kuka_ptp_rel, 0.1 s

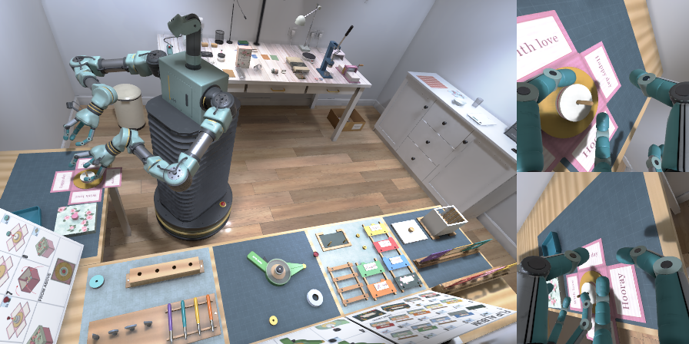R joints 70 52 -82 138 60 -107 -62, 514 -215 108, 77 0 -64, -64 0 -77, 37, tips 0 -27 147, 23 13 146, -23 13 146. L joints 67 19 -85 112 43 -86 -85, 566 -64 75, 73 -38 -57, 51 -26 82, 69, tips 0 43 147, 37 -22 147, -36 -21 147. Torso joints 307. Base. Camera 789 839 987, -62 -31 -72, -61 77 19

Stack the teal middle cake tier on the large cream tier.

L: PTP_REL {A1 0.91, A2 1.97, A3 1.02, A4 1.05, A5 1.94, A6 -2.14, A7 1.64}
L: GRIP(67.1)
L: SET_thumb({thumb_x 0.0, thumb_y 1.9, thumb_z 0.5})
L: SET_index({index_x 2.5, index_y -0.9, index_z 0.4})
L: SET_middle({middle_x -2.9, middle_y -1.4, middle_z 0.5})
